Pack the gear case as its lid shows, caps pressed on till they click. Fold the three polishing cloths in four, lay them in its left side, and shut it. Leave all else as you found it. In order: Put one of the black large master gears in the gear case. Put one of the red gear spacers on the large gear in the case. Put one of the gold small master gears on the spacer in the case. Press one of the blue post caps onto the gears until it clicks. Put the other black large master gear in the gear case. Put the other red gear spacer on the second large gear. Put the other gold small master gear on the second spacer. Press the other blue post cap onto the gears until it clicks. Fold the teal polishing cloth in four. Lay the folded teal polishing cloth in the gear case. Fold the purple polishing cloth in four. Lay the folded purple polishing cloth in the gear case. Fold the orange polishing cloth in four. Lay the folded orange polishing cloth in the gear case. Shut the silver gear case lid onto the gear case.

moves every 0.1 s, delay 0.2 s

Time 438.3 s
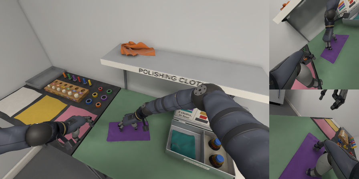C543 R494672346496600500400496498070t515504625i524589625m507590625r490540566l478539559e563567317 L443634322503600508458509409071t515496624i524410625m506410625r490460566l479461559e369554257 E500543

R500504500
R500503500500499500500
hold
hold
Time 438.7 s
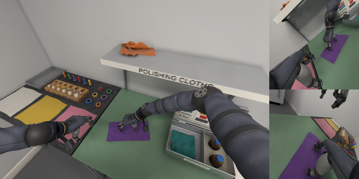C543 R494673346496600500400496498071t515504625i524589625m507590625r490540566l478539559e564570317 L443634322503600508458509409071t515496624i524410625m506410625r490460566l479461559e369554257 E500543

hold
R501503499500500501500t500504500i500495500m500495500
hold
Ri500495500m500495500
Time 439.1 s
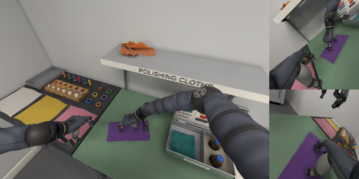C543 R494673346496600500400496497071t515504625i524589625m507590625r490540566l478539559e564570317 L443634322503600508458509409071t515496624i524410625m506410625r490460566l479461559e369554257 E500543

Rt500505500i500495500m500495500e507507497
R500502499500500502500i500495500m500495500
Ri500495500m500495500
Rt500505500i500495500m500495500
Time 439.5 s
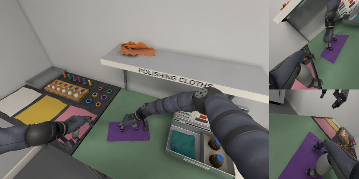C543 R494673346496600500400496498062t515505624i524582625m506582625r490540566l478539559e565570317 L443634322503600508458509409071t515496624i524410625m506410625r490460566l479461559e369554257 E500543

Rt500505500i500495500m500495500e505508498
Rt500506500i500495500m500495500
Rt500506500i500495500m500495500
R500503499500499502500t500506500i500495500m500495500
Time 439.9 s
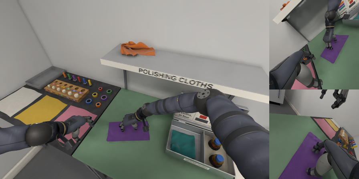C543 R494673346495600500400495498053t515508624i524576626m506576625r490540566l478539559e566572316 L443634322503600508458509409071t515496624i524410625m506410625r490460566l479461559e369554257 E500543

Rt500506500i500495500m500496500e506510497
Rt500506500i500494500m500496500
R500503499499500502500t500506500i500494500m500496500
Rt500507500i500494500m500496500e505509497
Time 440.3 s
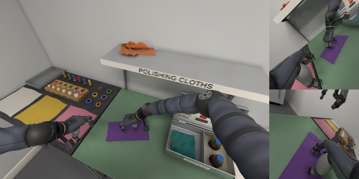C543 R494673346494600500400494497044t515511624i524570626m506570625r490540566l478539559e568573316 L443634322503600508458509410071t515496624i524410625m506410625r490460566l479461559e369554257 E500543

Ri500494500m500496500
Rt500506500i500494500m500496500
R499503499500500501500t501506500i500494500m500495500
Rt501506500i500494500m500495500
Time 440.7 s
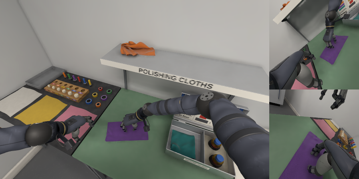C543 R494673346494600500400494497033t514516624i524562626m506565625r490540566l478539559e569574316 L443634322503600508458509409071t515496624i524410625m506410625r490460566l479461559e369554257 E500543

R500503499500500502500t500506500i500494499m500495500
Rt500506500i500494499m500495500
Rt500506500i500494500m500495500
Rt500506500m500495500
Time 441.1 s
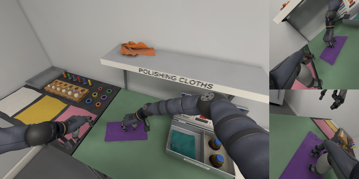C543 R494673346493600500400493498023t515520624i524555626m506560625r490540566l478539559e570575315 L443634322503600508458509409071t515496624i524410625m506410625r490460566l479461559e369554257 E500543

Rt500506500i499495499m500495500
Rt500506500m500495500
Rt501506500i500497499m500495500
Rt501506500m500495500
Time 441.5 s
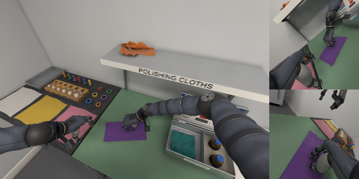C543 R494673346492600500400492498009t514527624i524548625m506553625r490540566l478539559e570575315 L443634322503600508458509409071t515496624i524410625m506410625r490460566l479461559e369554257 E500543

Rt501505500m500496500
Rt500505500
Rt500505500
Rt500505500
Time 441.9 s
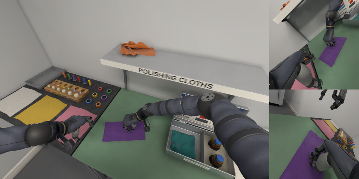C543 R494673346492600500400492498000t515534624i524547625m506547625r490540566l478539559e570575315 L443634322503600508458509409071t515496624i524410625m506410625r490460566l479461559e369554257 E500543

Rt500505500
Rt500505500
Rt500505500
R499501499t500506500
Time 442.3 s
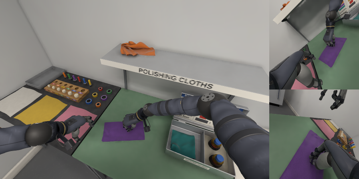C543 R494673346492600500400492498000t515538625i524547625m507547626r490540566l478539559e570575315 L443634322503600508458509409071t515496624i524410625m506410625r490460566l479461559e369554257 E500543

R499499499t500507500
R499496499t500508499
R500493500t501508497i498497499m499496498
R501493500t502520493i496492497m498490495r500500497l501501498
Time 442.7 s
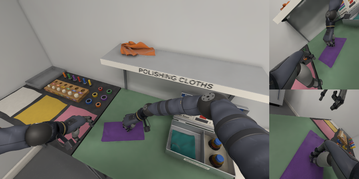C543 R494673346492600500400492497000t515540626i525548625m507549627r490540566l478539559e570575315 L443634322503600508458509409071t515496624i524410625m506410625r490460566l479461559e369554257 E500543

Rt503529487i495487494m498485491
Rt504532485i495485493m499484490r500500497l501501497
Rt501500499i500502500m502503499r500500497l500500498
Rr500501498
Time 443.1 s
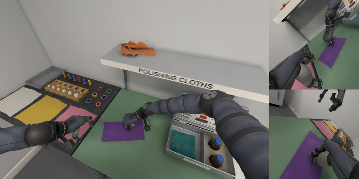C543 R494670346492600500400492498000t514544625i523548625m505548626r490540564l479540558e571573316 L443634322503600508458509409071t515496624i524410625m506410625r490460566l479461559e369554257 E500543

R499499500t501498499i501502500m500503500r500501500l500500501
R498497500500500499500t500493501i502507502m500508502r500500502
R498495500500500498500t500477502i502523503m500518502l500500502e499496501
R497495500500499498500t500465500i500533501m500535500r500500502l500500502e498498501
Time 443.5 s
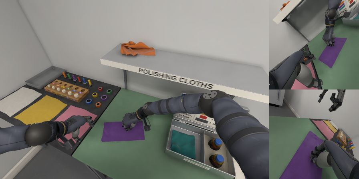C543 R494670346492600500400492498000t515542624i524551626m506551626r490541562l479540557e571573315 L443634322503600508458509409071t515496624i524410625m506410625r490460566l479461559e369554257 E500543

R496497500t500470499m500527499r500500502e496499501
R495497500t500482498i498518497m500520498e496498501
R495497500500500499500r500500501l500499501e496499501
R494498500
